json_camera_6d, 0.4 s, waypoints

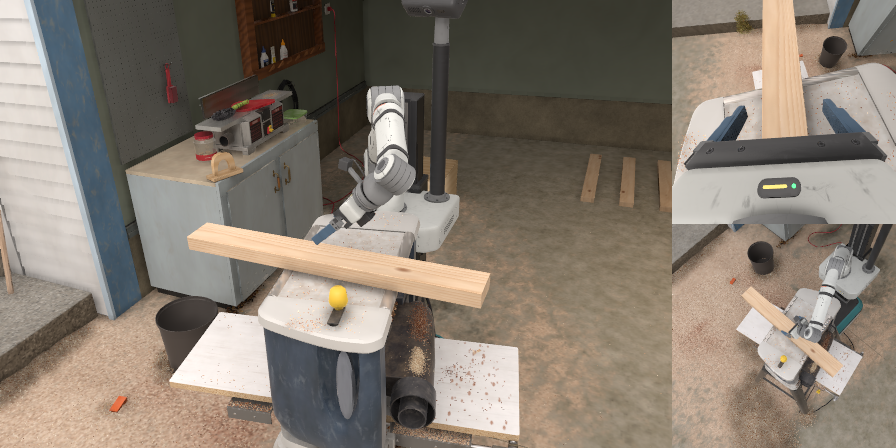R -16 7 1389, -63 50 60, 41 -44 80, 110. Camera 1824, -5 -89 -45
{"arm": {"position": [-0.016, 0.007, 1.389], "rotation": [-0.660, -0.747, -0.072, 0.410, -0.440, 0.799], "gripper": 0.110}}

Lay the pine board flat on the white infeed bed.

{"arm": {"position": [-0.020, 0.014, 1.392], "rotation": [-0.660, -0.748, -0.075, 0.408, -0.440, 0.800], "gripper": 0.110}}
